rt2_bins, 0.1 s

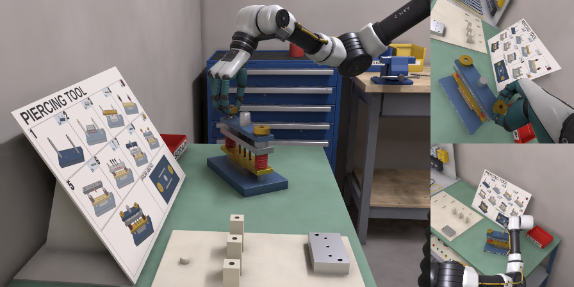R 515 -454 1015, -1 0 -100, 98 21 -1, 27, tips 15 25 124, 24 67 126, 5 67 125, -10 40 61, -21 40 56. Base. Camera 1125 380 1263, -53 -79 -31, -83 56 -2

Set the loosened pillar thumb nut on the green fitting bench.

0 128 128 134 128 128 128 224 128 128 128 128 128 128 128 128 128 128 128 128 128 128 128 128 128 128
